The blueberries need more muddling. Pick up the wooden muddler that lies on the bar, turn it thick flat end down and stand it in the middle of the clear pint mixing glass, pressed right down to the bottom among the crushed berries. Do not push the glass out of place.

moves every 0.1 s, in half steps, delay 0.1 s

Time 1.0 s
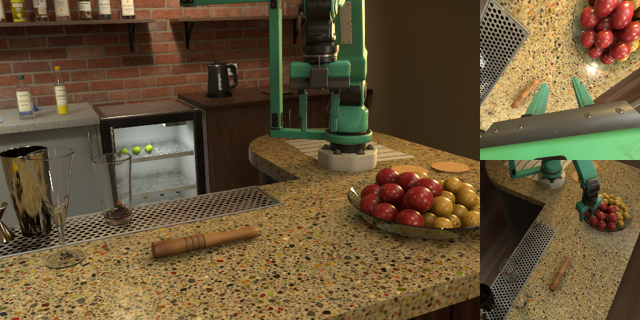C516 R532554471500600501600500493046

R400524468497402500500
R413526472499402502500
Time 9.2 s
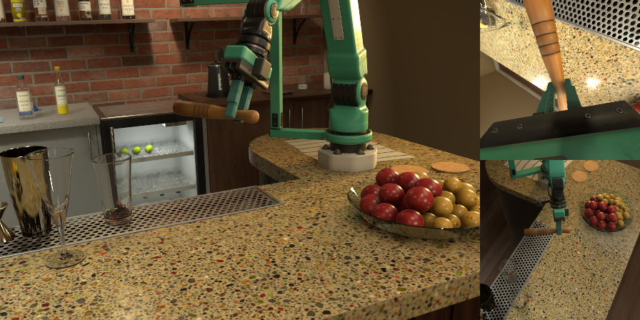C516 R492545476468585459558552563020

R411448520445566499500
R411452520443562498500
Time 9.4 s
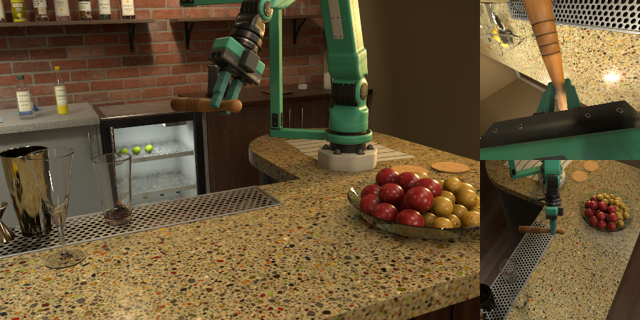C516 R485541477460579453568559543020

R409454521440560498500
R408456523439558497500
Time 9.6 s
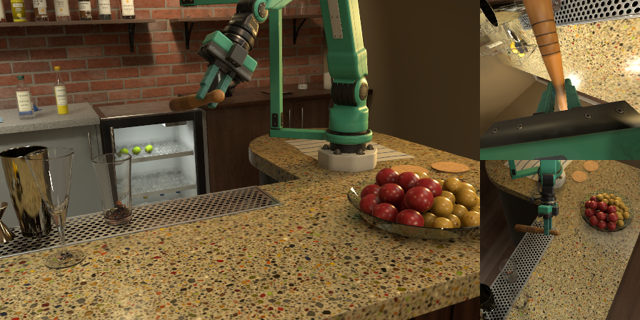C516 R480538478454573450573563526020

R408458523435556496500
R408460523433554494500
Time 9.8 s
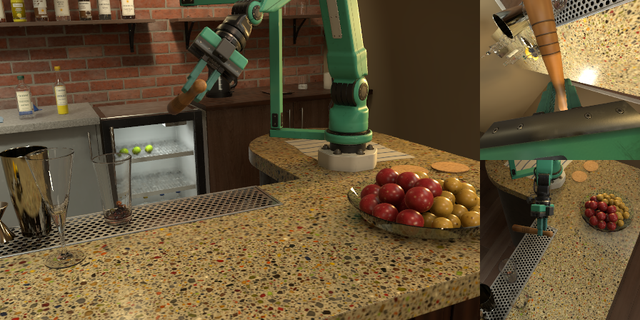C516 R471534480444562445576565497020

R408464526430550495500
R409466524427546495500
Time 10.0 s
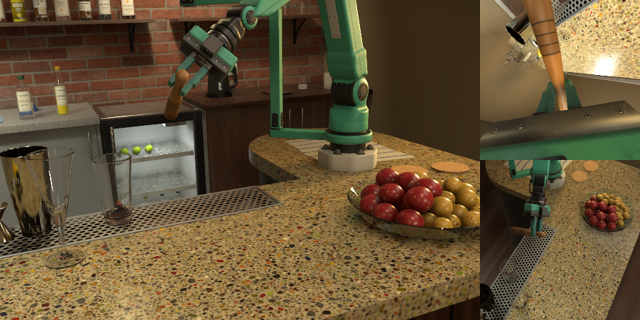C516 R466532482439555443575563480020

R408468526426544496500
R408470526425540495500
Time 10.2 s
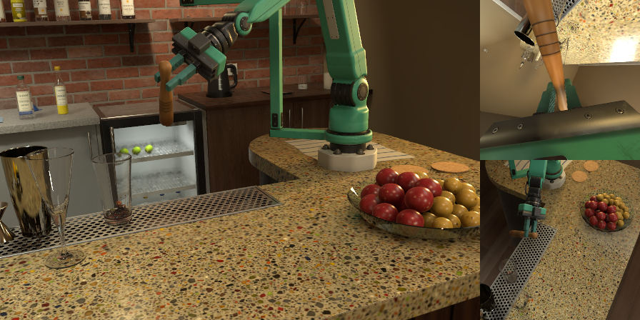C516 R457528484430542442571553453020

R408472526422536495500
R408474529420532497500
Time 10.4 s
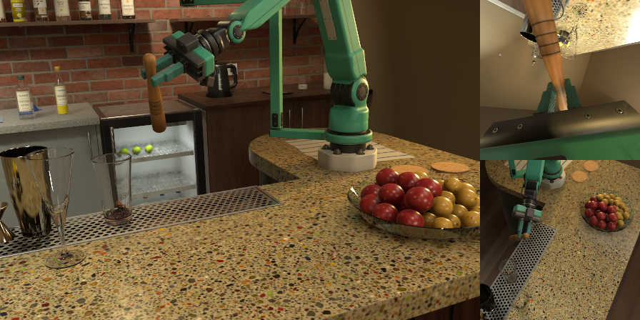C516 R450526486425530442566540436020

R408478529419528498500
R414482528422522498500
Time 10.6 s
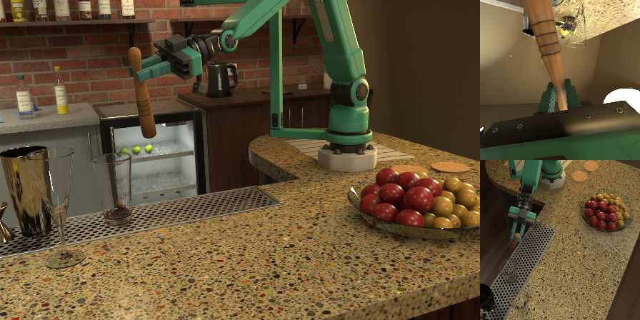C516 R443524488420518443560524424020

R418486526426516499500
R429490523433512500500
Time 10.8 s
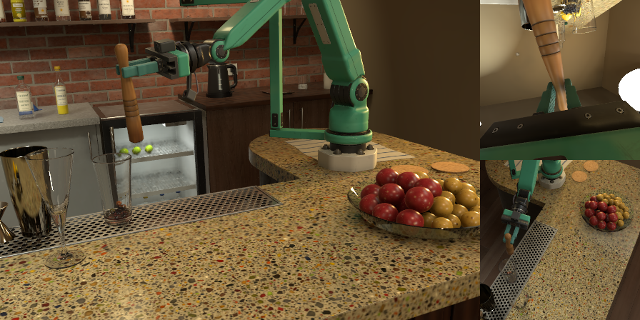C516 R437523490418509444557511419020

R439496521443508501500
R456502517456504501500
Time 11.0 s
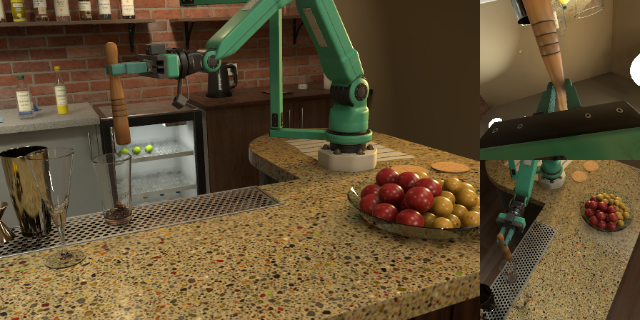C516 R431522492416497446554493416020

R468506512470502500500
R482508508483502501500
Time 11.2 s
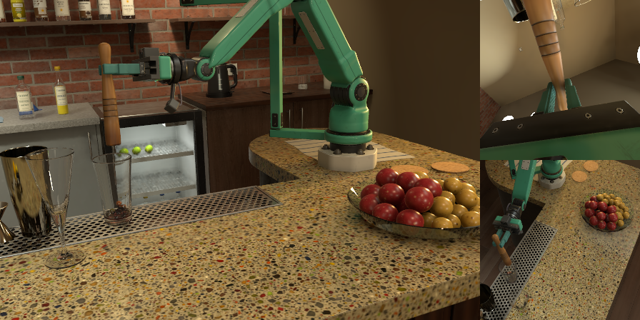C516 R428523493415491448553485417020

hold
hold
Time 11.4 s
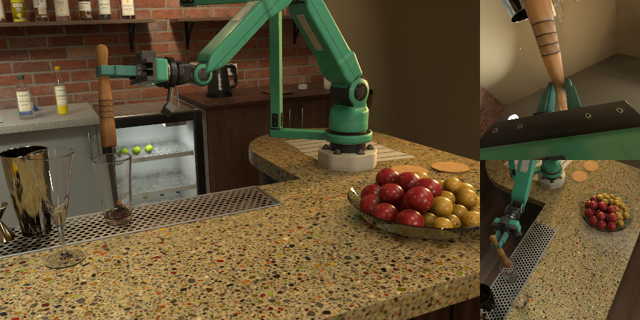C516 R427523493415489448553482417020

hold
hold
R498522499
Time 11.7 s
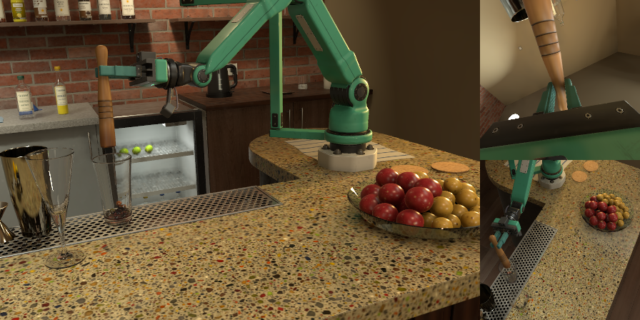C516 R426523493415489448553482417020

R497548500
R497582500
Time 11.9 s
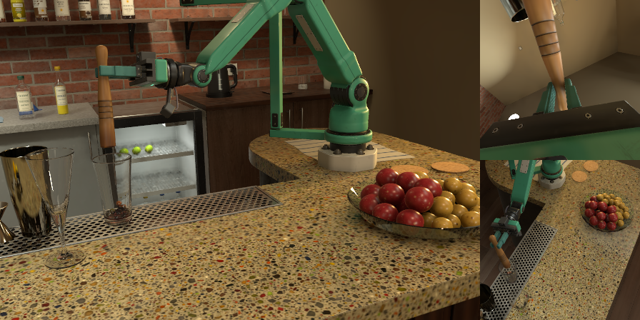C516 R426524493415489448553482417020

R497606500
R499622502500500497500
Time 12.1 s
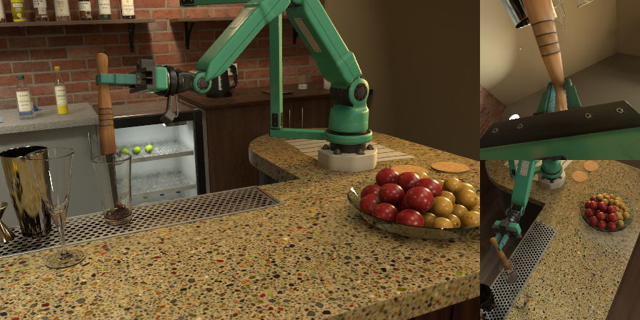C516 R426531493415489448553482417020

R499626502
R499616502
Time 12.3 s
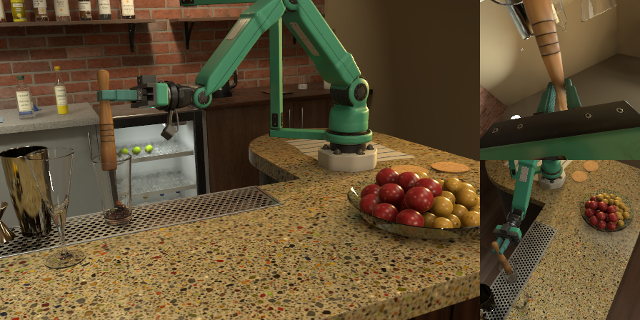C516 R426541494415489448553482417020

R500600500500500500500
R500576500
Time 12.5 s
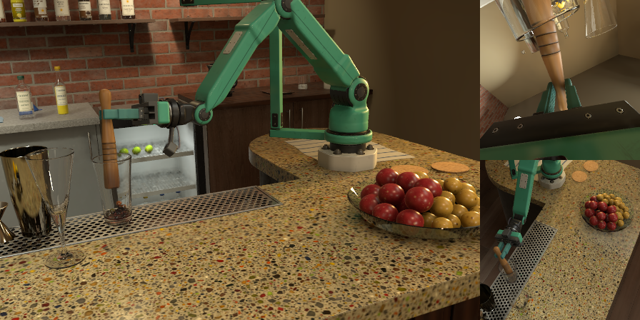C516 R426550494415490449552481417020

R500556500
R500538500
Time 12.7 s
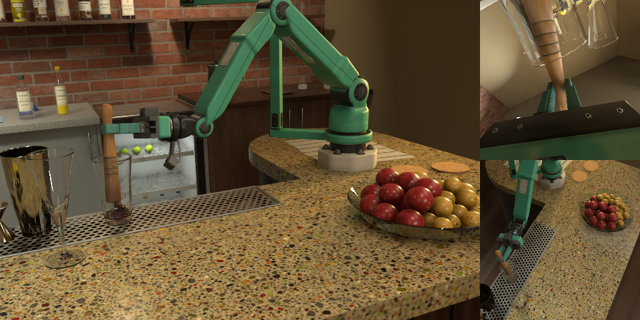C516 R426556494415489449553481417020

R500528500
R500522500
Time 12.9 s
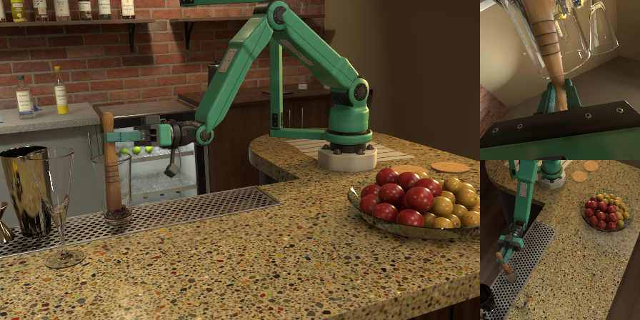C516 R426559494415489449552481417020

R500518500
R500514500
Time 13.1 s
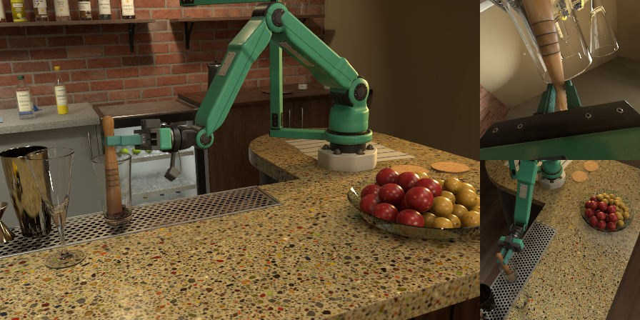C516 R426561494415490449552481417020

hold
R501504498503500500500
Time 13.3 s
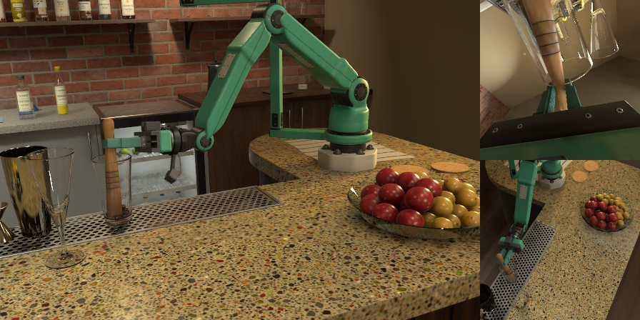C516 R426562494415489449553481417020

R503502497508500499500
R502500491513500501500
